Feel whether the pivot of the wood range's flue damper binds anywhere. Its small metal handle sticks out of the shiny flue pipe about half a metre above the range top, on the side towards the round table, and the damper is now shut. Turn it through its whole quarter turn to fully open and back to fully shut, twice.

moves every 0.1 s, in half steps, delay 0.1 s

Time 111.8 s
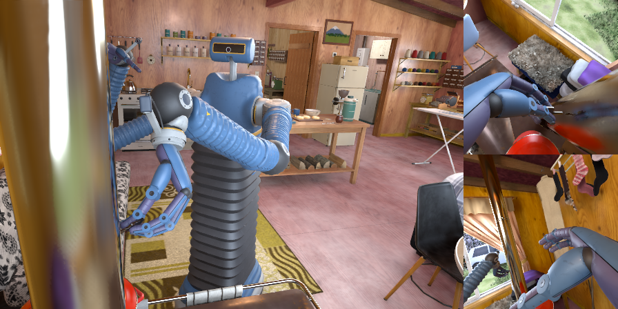C518 R406509526561531427441456432116t515473639i523611642m506611642r489611637e343615603 L465568362441564450420444522003t514470645i522452642m505451642r490458637e539576485

L504502501523502535500
L504502501521500533500
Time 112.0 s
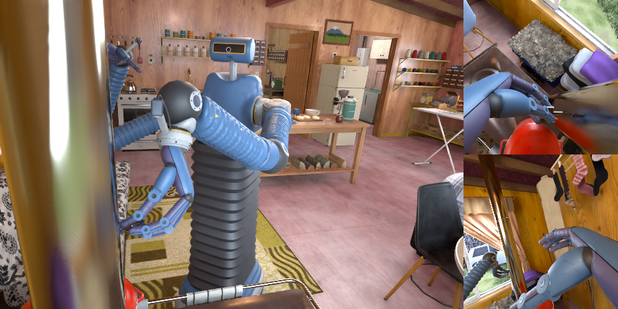C518 R406509526561531427441456432116t515473639i523611642m506611642r489611637e343615603 L465568362433560456428433517003t514470645i523452642m505451642r490458637e539575485

L503502501521500533500
L503502501523502533500
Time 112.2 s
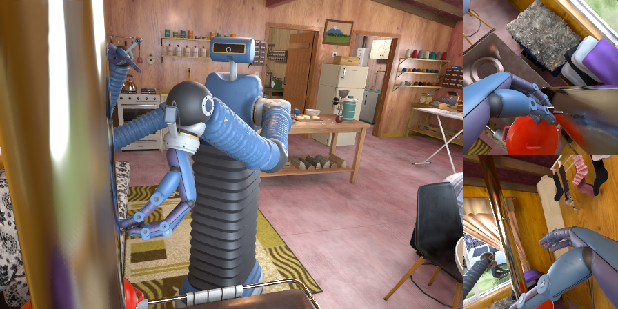C518 R406509526561531427441456432116t515473639i523611642m506611642r489611637e343615603 L465568363429557459434426513003t514470645i523452642m505451642r490458637e538575485

L503502501523502533500m500512493r500500501
L503502503521500535500
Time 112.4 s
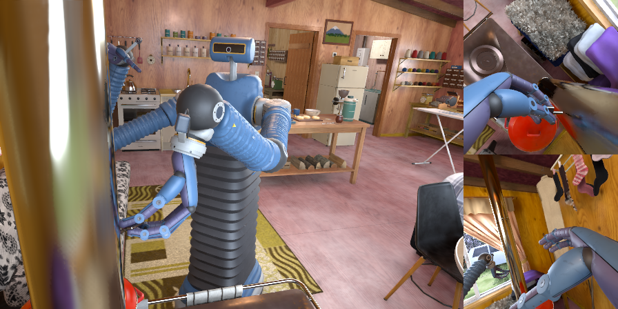C518 R406509526561531427441456432116t515473639i523611642m506611642r489611637e343615603 L464568363421550465445416504003t515470645i523452642m505451642r490458637e537574485

L503502503521500535500
L501500502523500533500
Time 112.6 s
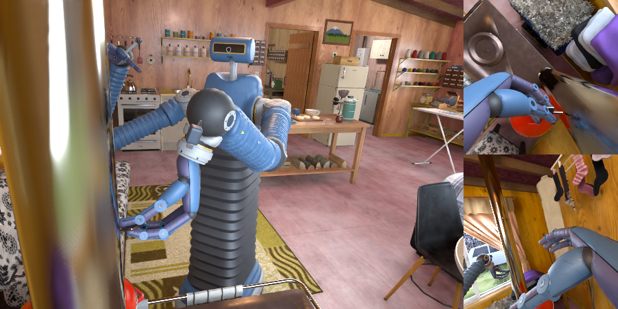C518 R406509526561531427441456432116t515473639i523611642m506611642r489611637e343615603 L464568363416544467453411499003t515470645i523452642m506451642r490458638e538574485

L501500502523500533500
L501500504521500533500
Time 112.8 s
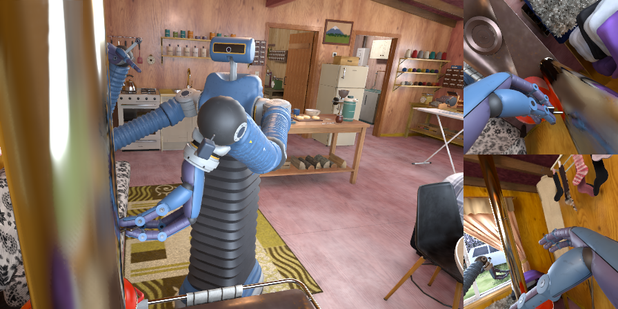C518 R406509526561531427441456432116t515473639i523611642m506611642r489611637e343615603 L464568363411535471467406489003t515470645i523452642m506451642r490458638e537572485

L501500504517500528500
L501498504513502523500
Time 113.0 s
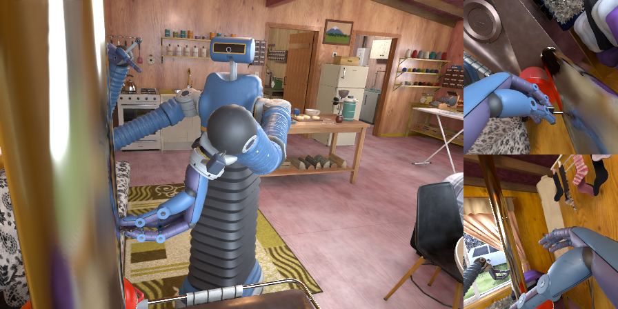C518 R406509526561531427441456432116t515473639i523611642m506611642r489611637e343615603 L464568363408529473475405484003t515470645i523452642m506451642r490458638e537572485

L499498504507502515500
hold
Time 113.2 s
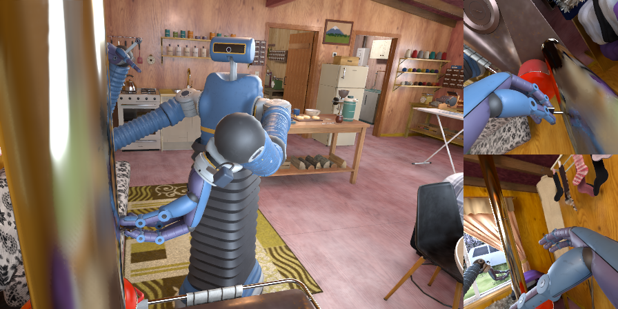C518 R406509526561531427441456432116t515473639i523611642m506611642r489611637e343615603 L464568363406522475484404478004t514470645i523452642m506449643r490457638e537572485

hold
L499494504493500492500
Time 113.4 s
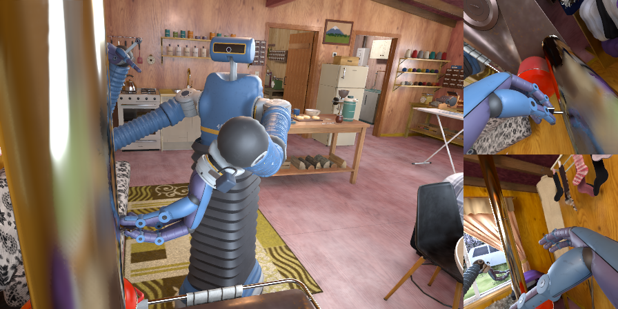C518 R406509526561531427441456432116t515473639i523611642m506611642r489611637e343615603 L464568363405521475484404478004t514470645i524452642m506449643r490457638e537572485

L499494504486500481500
L499492504480500475500e502512499
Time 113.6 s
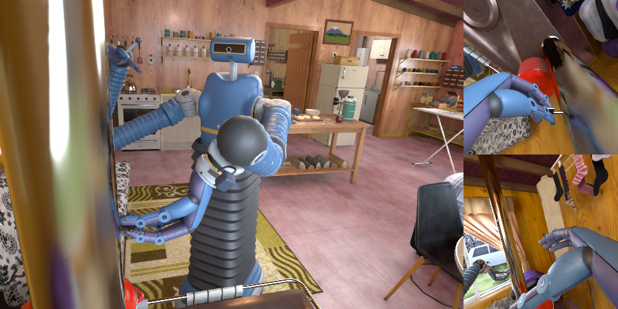C518 R406509526561531427441456432116t515473639i523611642m506611642r489611637e343615603 L464568363407525475479404481004t514469645i524452642m506450643r490457638e537572485

L501492502477500472500
L503492501476500470500
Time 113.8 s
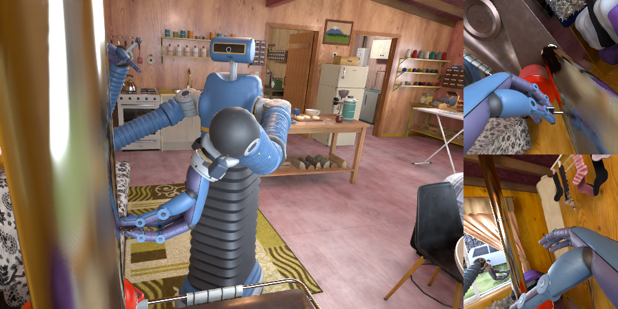C518 R406509526561531427441456432116t515473639i523611642m506611642r489611637e343615603 L463568363410533473470406488003t515469645i523452642m506451642r490458638e538573485

L503492501476500470500
L503492501477500467500t503481498i496514493r500498501
